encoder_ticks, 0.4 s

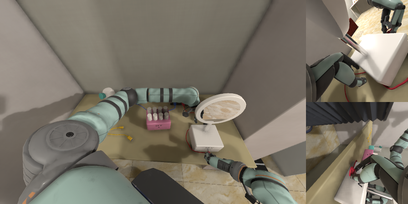R joints 17 41 -38 125 69 -58 -58, 375 -64 842, 63 24 -74, -35 94 1, 0, tips 13 35 104, 15 53 106, 5 38 53. L joints 62 38 -60 89 96 -63 -3, 504 30 867, -1 0 -100, -28 96 0, 18, tips 13 -18 104, 13 -61 105, 6 -37 62. Torso joints 259. Base. Head 35 42. Camera 119 49 1385, 53 43 -73, 57 -82 -6
2241,2511,1621,3468,2835,1385,1389,0,13,35,104,15,53,106,5,38,53,2757,2483,1364,3056,3135,1334,2015,18,13,-18,104,13,-61,105,6,-37,62,259,0,0,2048,2447,2525

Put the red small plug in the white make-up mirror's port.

2255,2516,1615,3454,2860,1392,1366,0,16,56,95,17,31,97,5,38,52,2756,2481,1361,3065,3129,1335,2021,19,13,-18,104,14,-62,105,6,-37,62,258,0,0,2048,2446,2526
